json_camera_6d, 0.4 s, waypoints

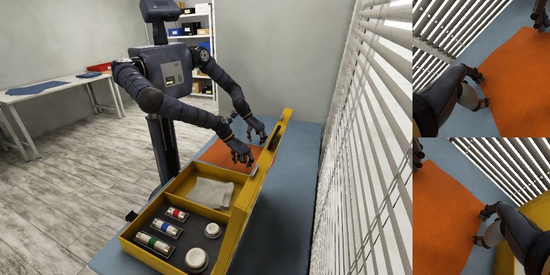R 166 118 965, 7 87 48, 90 15 -42, 45, tips 15 17 124, 24 77 125, 7 77 125, -10 40 66, -21 39 60. L 271 19 1130, 8 88 48, -81 -22 54, 44, tips 15 -17 124, 23 -76 126, 6 -77 125, -10 -40 66, -21 -39 60. Base. Camera 622, -7 -87 -48
{"right": {"position": [0.166, 0.118, 0.965], "rotation": [0.436, -0.460, 0.773, 0.897, 0.151, -0.416], "gripper": 0.045, "thumb": [0.015, 0.017, 0.124], "index": [0.024, 0.077, 0.125], "middle": [0.007, 0.077, 0.125], "ring": [-0.010, 0.040, 0.066], "little": [-0.021, 0.039, 0.060]}, "left": {"position": [0.271, 0.019, 1.130], "rotation": [-0.580, 0.428, -0.693, -0.811, -0.222, 0.542], "gripper": 0.044, "thumb": [0.015, -0.017, 0.124], "index": [0.023, -0.076, 0.126], "middle": [0.006, -0.077, 0.125], "ring": [-0.010, -0.040, 0.066], "little": [-0.021, -0.039, 0.060]}, "base": [0.000, 0.000, 0.000]}

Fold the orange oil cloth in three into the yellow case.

{"right": {"position": [0.169, 0.144, 0.979], "rotation": [0.437, -0.460, 0.773, 0.896, 0.151, -0.417], "gripper": 0.045, "thumb": [0.015, 0.017, 0.124], "index": [0.024, 0.077, 0.125], "middle": [0.007, 0.077, 0.125], "ring": [-0.010, 0.040, 0.067], "little": [-0.021, 0.040, 0.060]}, "left": {"position": [0.274, 0.044, 1.144], "rotation": [-0.581, 0.428, -0.692, -0.810, -0.222, 0.542], "gripper": 0.044, "thumb": [0.015, -0.017, 0.124], "index": [0.023, -0.076, 0.126], "middle": [0.006, -0.077, 0.125], "ring": [-0.010, -0.040, 0.066], "little": [-0.021, -0.039, 0.059]}, "base": [0.000, 0.000, 0.000]}
